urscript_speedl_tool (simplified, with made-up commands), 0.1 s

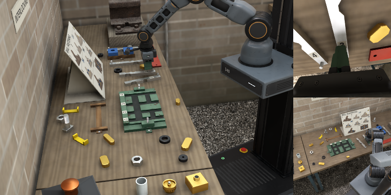R -30 832 1804, 3 100 5, -13 -5 99, 0. Base. Camera 874, -2 49 87, 100 4 0

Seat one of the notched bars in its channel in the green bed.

speedl(in_tool([-0.009, 0.010, 0.005, 0.01, -0.03, -0.01]), a=5)
rq_move(223)
set_base([0.000, 0.000, 0.00])
